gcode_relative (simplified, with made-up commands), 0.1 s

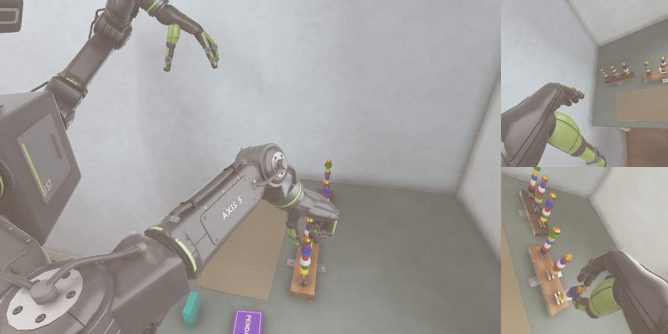R 596 -222 143, 0 0 -100, 99 17 0, 23, tips 15 28 125, 23 65 126, 6 65 125, -10 40 66, -21 39 60. L 425 141 438, 0 0 -100, -100 0 0, 96, tips 15 12 123, 21 -106 124, 4 -106 125, -13 -107 122, -28 -104 102. Base. Camera 393 -632 544, 19 86 -47, 97 -24 -4

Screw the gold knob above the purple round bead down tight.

T1 G91 G1 X-0.1 Y-0.4 Z-0.6 A0.0 B0.0 C0.0 S20.6
T1 M100 (thumb) 0.6 3.2 0.2
T1 M100 (index) 0.0 -2.1 0.0
T1 M100 (middle) 0.0 -2.1 0.0
